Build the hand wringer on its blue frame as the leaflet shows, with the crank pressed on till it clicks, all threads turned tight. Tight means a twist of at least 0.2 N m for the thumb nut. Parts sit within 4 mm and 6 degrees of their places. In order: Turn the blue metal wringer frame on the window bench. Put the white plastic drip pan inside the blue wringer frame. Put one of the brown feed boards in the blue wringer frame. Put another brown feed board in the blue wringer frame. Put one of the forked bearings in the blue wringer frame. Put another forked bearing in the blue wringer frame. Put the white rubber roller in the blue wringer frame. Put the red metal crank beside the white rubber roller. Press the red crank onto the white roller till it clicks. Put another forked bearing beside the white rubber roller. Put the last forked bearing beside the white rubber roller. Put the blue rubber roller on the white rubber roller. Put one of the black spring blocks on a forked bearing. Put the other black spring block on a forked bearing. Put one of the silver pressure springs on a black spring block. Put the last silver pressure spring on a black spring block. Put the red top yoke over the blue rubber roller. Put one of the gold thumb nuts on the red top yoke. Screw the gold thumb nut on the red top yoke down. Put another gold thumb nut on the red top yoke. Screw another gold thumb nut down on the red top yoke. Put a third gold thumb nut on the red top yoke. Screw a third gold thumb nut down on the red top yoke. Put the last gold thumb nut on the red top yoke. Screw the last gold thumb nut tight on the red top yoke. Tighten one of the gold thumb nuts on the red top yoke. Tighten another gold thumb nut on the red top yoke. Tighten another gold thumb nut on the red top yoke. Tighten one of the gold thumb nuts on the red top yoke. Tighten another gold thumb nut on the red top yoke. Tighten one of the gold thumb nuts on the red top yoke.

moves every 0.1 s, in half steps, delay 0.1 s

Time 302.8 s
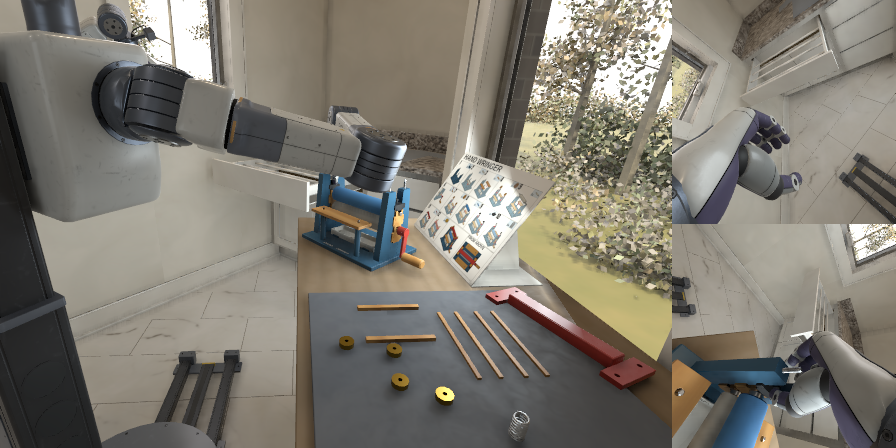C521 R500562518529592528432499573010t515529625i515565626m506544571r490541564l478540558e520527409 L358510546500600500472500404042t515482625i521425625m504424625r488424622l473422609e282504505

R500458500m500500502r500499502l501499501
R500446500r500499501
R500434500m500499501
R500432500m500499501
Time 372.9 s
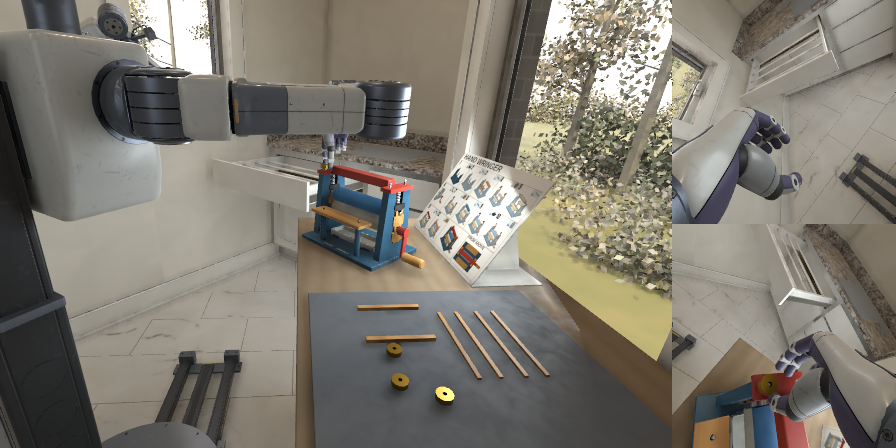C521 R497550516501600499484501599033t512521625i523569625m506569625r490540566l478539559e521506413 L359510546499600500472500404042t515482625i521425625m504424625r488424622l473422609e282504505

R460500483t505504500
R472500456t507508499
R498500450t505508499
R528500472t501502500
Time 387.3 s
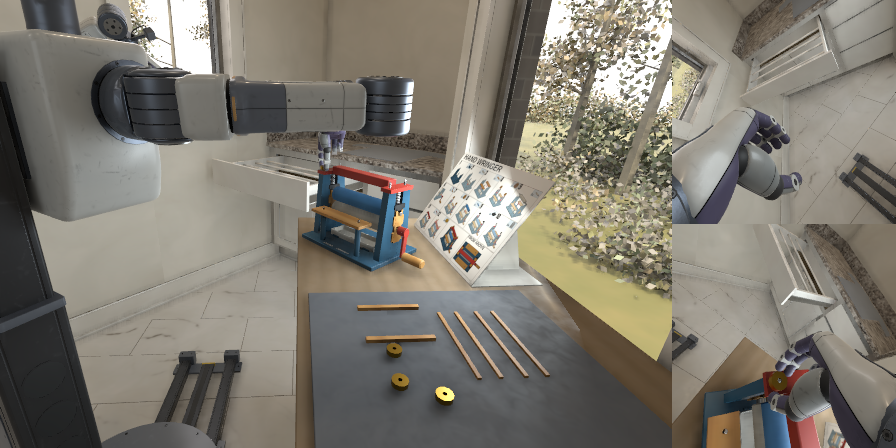C521 R496550512501600499484501599029t515524624i523567625m506569626r490540566l478539559e522505409 L358510546500600500472500404042t515482625i521425625m504424625r488424622l473422609e282504505

hold
hold
R498490501
R498478501
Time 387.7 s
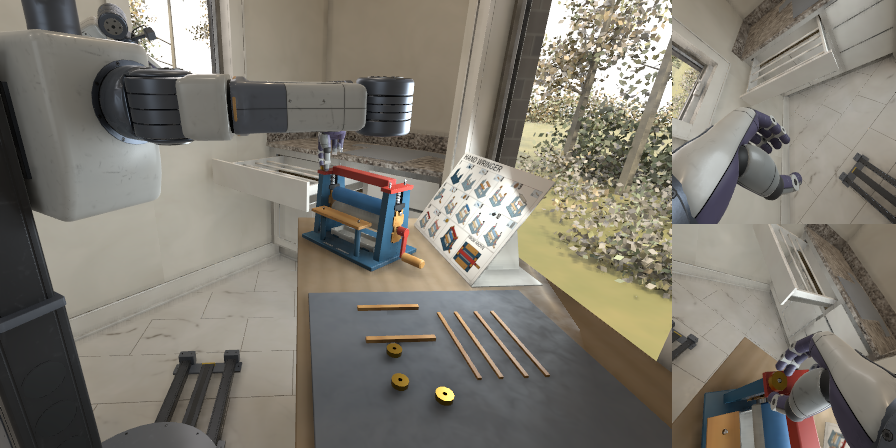C521 R496550512501600500484501599030t515524624i523569625m506570625r490540566l478539559e522504410 L359510546500600500472500404042t515482625i521425625m504424625r488424622l473422609e282504505

R500464500e498478501
R502458499
R502458499
R500466500
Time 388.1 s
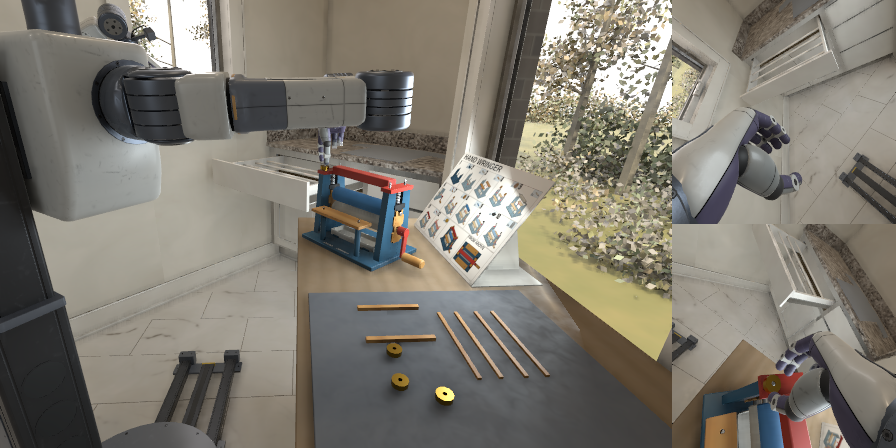C521 R496544512501600500484501599030t515524624i523569625m506570625r490540566l478539559e522501410 L359510546500600500472500404042t515482625i521425625m504424625r488424622l473422609e282504505

R498480501
hold
hold
hold
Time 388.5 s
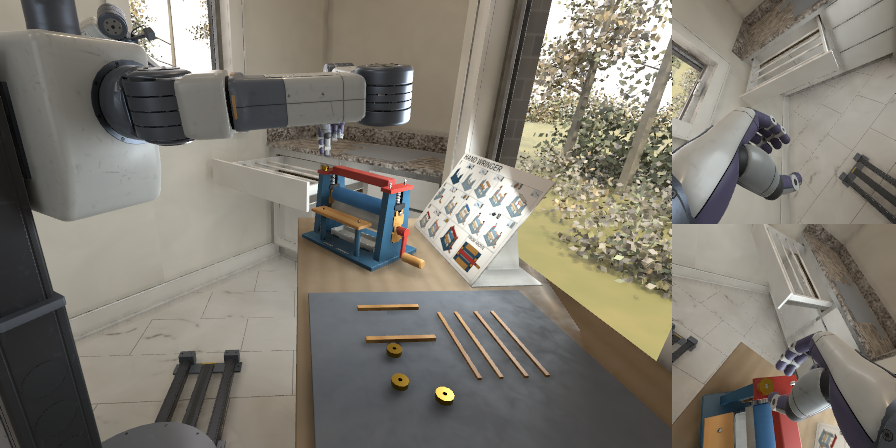C521 R496540512501600500484501599030t515524624i523569625m506570625r490540566l478539559e521500410 L358510546500600500472500404042t515482625i521425625m504424625r488424622l473422609e282504505

R502468490t500496500i500504500m500504500
R507442476
R517446445m500503500
R524482413500502500500
R530516392
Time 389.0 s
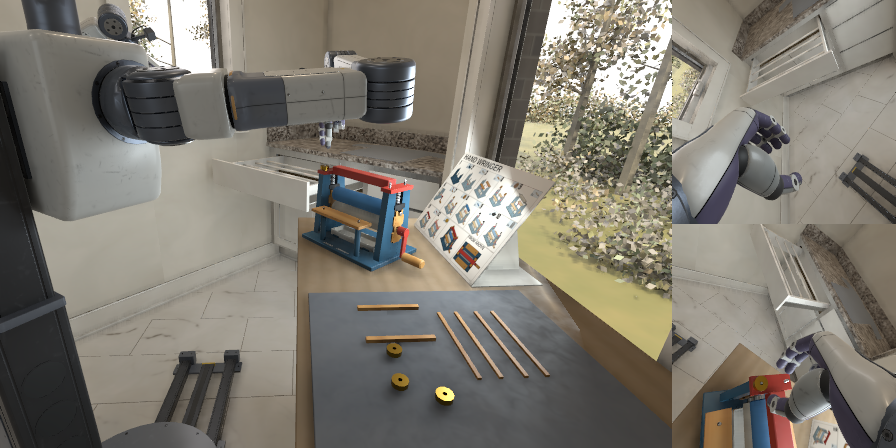C521 R497533506501600500484501599038t515521624i523573625m506574625r490540566l478539559e523499401 L358510546500600500472500404042t515482625i521425625m504424625r488424622l473422609e282504505

R529536388500504500500
R529548391
R528552392498502501500
R528552392498502501500
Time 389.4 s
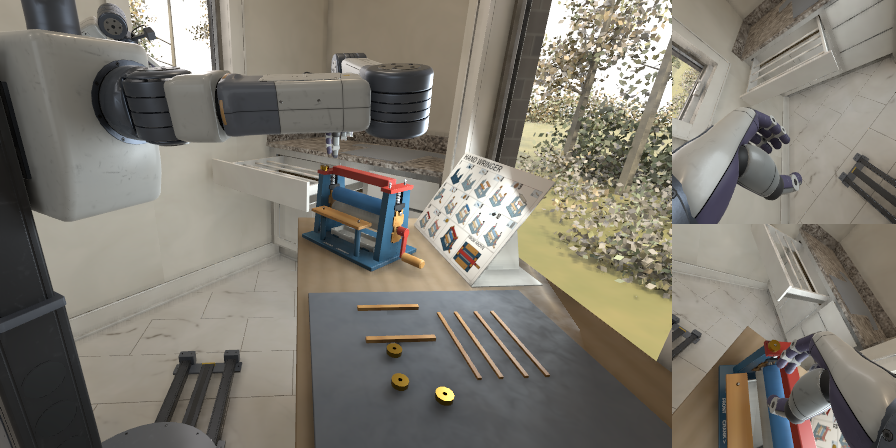C521 R503539485501600500486500599038t515520624i523573625m506574625r490540566l478539559e523504379 L359510546500600500472500404042t515482625i521425625m504424625r488424622l473422609e282504505

R528550392
R528550392500502500500
R529548393500504500500
R528550392
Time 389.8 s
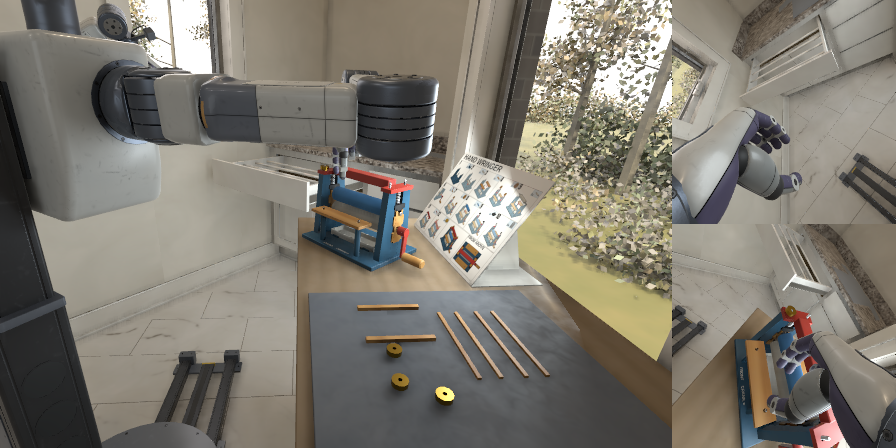C521 R508549465501600500488500599038t515520624i523573625m506574625r490540566l478539559e517507357 L359510546500600500472500404042t515482625i521425625m504424625r488424622l473422609e282504505

R529548393
R529550393498502501500e439510400 Le498500501
R529550393
R528550392500504500500
